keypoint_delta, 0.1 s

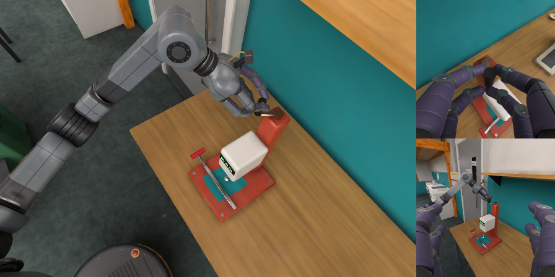R 69 392 -207, 8 7 99, 100 -5 -8, 151, tips 22 -87 176, 22 87 176, -22 87 176, -22 -87 176. L 143 538 382, 73 68 -6, -9 0 -100, 12, tips 22 22 178, 22 -9 176, -22 -10 176, -22 9 174. Camera 1845, 2 89 45, 100 -3 0

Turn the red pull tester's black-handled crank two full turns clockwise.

R503501502501500500501501499 L523502535503499514500499489t500483494i500514493m500514494r500489496
